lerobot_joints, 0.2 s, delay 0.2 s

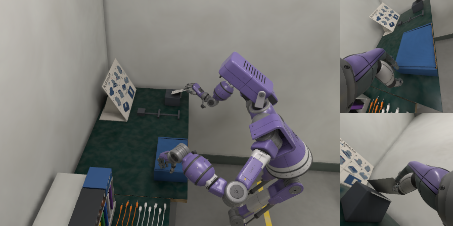R joints 75 87 -102 88 124 77 -19, 449 -636 900, 77 -51 -39, 33 -21 92, 0, tips 15 43 124, 21 54 125, 4 53 125, -12 47 120. L joints 80 55 -43 104 82 -71 -17, 525 193 926, 1 0 -100, -58 82 0, 31, tips 16 -24 124, 21 -70 126, 4 -70 125, -12 -71 122. Torso joints 393. Base. Camera 499 1317 2065, 2 -82 -58, -100 -6 4
{"right_j1.pos": 74.6, "right_j2.pos": 87.4, "right_j3.pos": -102.3, "right_j4.pos": 88.3, "right_j5.pos": 123.8, "right_j6.pos": 76.6, "right_j7.pos": -18.9, "right_grip.pos": 0, "right_thumb_x.pos": 15.2, "right_thumb_y.pos": 43.2, "right_thumb_z.pos": 123.6, "right_index_x.pos": 20.9, "right_index_y.pos": 54.2, "right_index_z.pos": 124.7, "right_middle_x.pos": 3.9, "right_middle_y.pos": 53.4, "right_middle_z.pos": 125.3, "right_ring_x.pos": -12.1, "right_ring_y.pos": 47.5, "right_ring_z.pos": 120.3, "left_j1.pos": 79.6, "left_j2.pos": 54.5, "left_j3.pos": -43.2, "left_j4.pos": 104.2, "left_j5.pos": 81.8, "left_j6.pos": -71.2, "left_j7.pos": -17.2, "left_grip.pos": 33, "left_thumb_x.pos": 15.6, "left_thumb_y.pos": -23.6, "left_thumb_z.pos": 124.2, "left_index_x.pos": 21.1, "left_index_y.pos": -70.1, "left_index_z.pos": 125.7, "left_middle_x.pos": 3.7, "left_middle_y.pos": -69.5, "left_middle_z.pos": 125.1, "left_ring_x.pos": -12.3, "left_ring_y.pos": -70.7, "left_ring_z.pos": 121.5, "t1.pos": 393.4, "forward.pos": 0.0, "left.pos": 0.0, "turn_left.pos": 0.0}

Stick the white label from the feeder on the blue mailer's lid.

{"right_j1.pos": 74.3, "right_j2.pos": 95.6, "right_j3.pos": -99.4, "right_j4.pos": 110.6, "right_j5.pos": 123.7, "right_j6.pos": 83.1, "right_j7.pos": -33.7, "right_grip.pos": 0, "right_thumb_x.pos": 16.2, "right_thumb_y.pos": 54.9, "right_thumb_z.pos": 118.7, "right_index_x.pos": 20.5, "right_index_y.pos": 47.6, "right_index_z.pos": 122.2, "right_middle_x.pos": 4.2, "right_middle_y.pos": 49.4, "right_middle_z.pos": 123.5, "right_ring_x.pos": -13.0, "right_ring_y.pos": 48.4, "right_ring_z.pos": 120.7, "left_j1.pos": 79.6, "left_j2.pos": 54.4, "left_j3.pos": -43.3, "left_j4.pos": 104.1, "left_j5.pos": 81.8, "left_j6.pos": -71.2, "left_j7.pos": -17.2, "left_grip.pos": 33, "left_thumb_x.pos": 15.4, "left_thumb_y.pos": -23.6, "left_thumb_z.pos": 124.2, "left_index_x.pos": 21.1, "left_index_y.pos": -70.1, "left_index_z.pos": 125.7, "left_middle_x.pos": 3.9, "left_middle_y.pos": -69.1, "left_middle_z.pos": 124.5, "left_ring_x.pos": -12.2, "left_ring_y.pos": -70.7, "left_ring_z.pos": 121.5, "t1.pos": 393.4, "forward.pos": 0.0, "left.pos": 0.0, "turn_left.pos": 0.0}
